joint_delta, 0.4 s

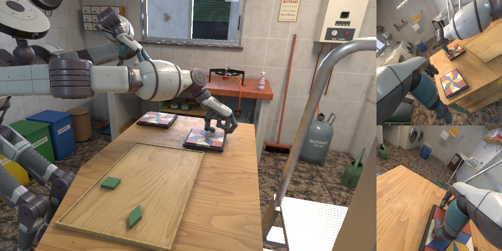R joints 135 7 -104 61 69 -63 68, 996 102 25, 3 1 -100, 100 -8 3, 23, tips 24 27 134, 25 87 136, 9 55 80. L joints 142 66 -68 136 86 -98 68, 550 220 244, 0 0 -100, -100 0 0, 119, tips 22 14 152, 30 -130 154, 6 -130 154. Torso joints 282. Camera 1055 -839 445, -19 90 -38, 97 22 4

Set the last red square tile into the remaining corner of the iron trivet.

R506502505502503494495508t500495500i499507500m500500506
